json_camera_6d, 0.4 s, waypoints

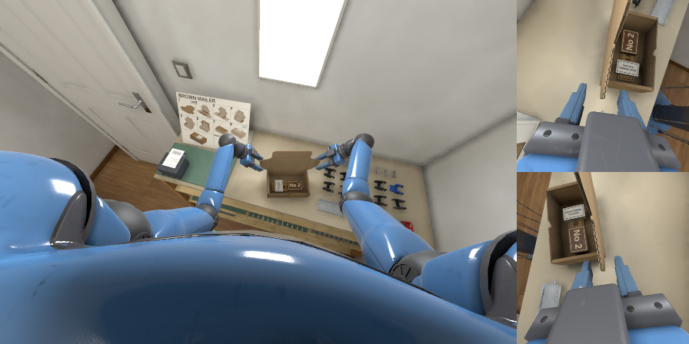R 306 -42 879, -61 36 71, 0 -89 46, 40. L 8 -42 878, 61 37 70, 0 89 -47, 54. Base. Head 9 63. Camera 1751, 0 -46 -89
{"right": {"position": [0.306, -0.042, 0.879], "rotation": [-0.795, -0.276, -0.540, -0.002, -0.890, 0.457], "gripper": 0.040}, "left": {"position": [0.008, -0.042, 0.878], "rotation": [0.790, -0.287, -0.543, 0.002, 0.885, -0.465], "gripper": 0.054}, "base": [0.000, 0.000, 0.000], "head": [0.151, 1.099]}

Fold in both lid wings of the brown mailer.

{"right": {"position": [0.305, -0.043, 0.880], "rotation": [-0.792, -0.282, -0.542, 0.002, -0.889, 0.458], "gripper": 0.000}, "left": {"position": [0.008, -0.042, 0.878], "rotation": [0.790, -0.288, -0.542, 0.003, 0.885, -0.466], "gripper": 0.014}, "base": [0.000, 0.000, 0.000], "head": [0.154, 1.092]}
